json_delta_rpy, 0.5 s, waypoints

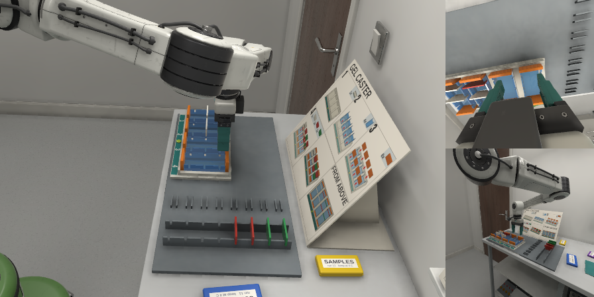R 717 137 96, 1 0 -100, 0 -100 0, 72. Base. Camera 686 -802 707, 3 82 -57, 100 0 5

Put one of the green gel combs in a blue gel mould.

{"arm": {"position": {"x": 67.2, "y": -187.7, "z": -0.6}, "rotation": {"roll": 0.1, "pitch": 0.1, "yaw": -0.5}}, "base": {"forward": 0.0, "left": 0.1, "turn_left": 0.0}}
